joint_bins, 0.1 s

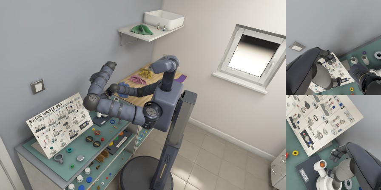R joints 46 13 -52 104 23 -91 39, 537 11 166, 0 0 -100, 94 34 0, 26, tips 15 26 124, 24 68 125, 6 67 125, -10 42 57, -22 41 52. L joints 100 24 -77 102 67 -96 74, 544 34 387, 0 0 -100, -100 0 0, 47, tips 15 -16 124, 24 -78 125, 6 -77 125, -10 -40 66, -22 -39 59. Torso joints 721. Base. Camera -96 983 1131, 23 -79 -57, -92 -37 14

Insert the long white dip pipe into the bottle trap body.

128 141 136 131 141 133 115 96 128 128 128 128 128 128 128 128 128 128 127 131 129 127 131 125 126 126 126 124 131 129 124 128 128 128 128 128 128 128 128 128 128 128 128 128 128 128 128 128 128 128
